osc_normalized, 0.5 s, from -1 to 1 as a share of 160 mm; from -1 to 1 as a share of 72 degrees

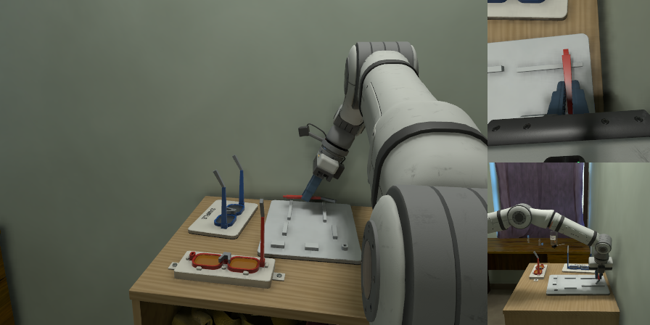R 683 -412 944, 29 33 -90, 75 -67 0, 9. Base. Camera -61 241 1310, 82 -51 -27, -53 -85 0

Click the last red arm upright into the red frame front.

[-0.153, 0.614, 0.322, -0.248, 0.223, 0.000, 1.00, 0.000, 0.000, 0.000]
